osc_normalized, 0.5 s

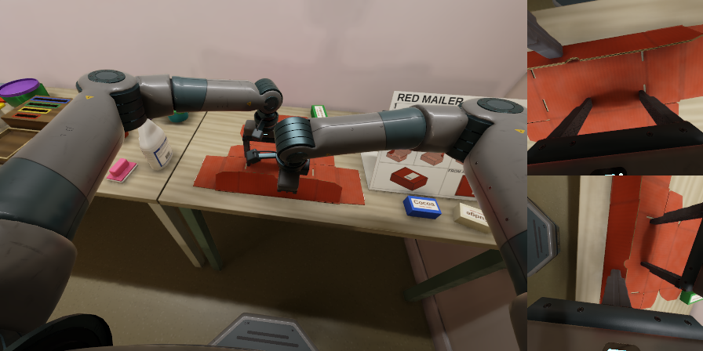R 540 -17 837, 34 -1 -94, 94 -4 34, 0. L 656 59 795, 1 0 -100, 3 100 0, 111. Base. Camera 131 9 1348, 65 7 -76, 11 -99 0

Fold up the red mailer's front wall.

[-0.455, -0.237, 0.042, 0.013, 0.247, 0.043, 1.00, 0.000, 0.000, 0.000, 0.000, 0.000, 0.000, -0.73, 0.000, 0.000, 0.000]
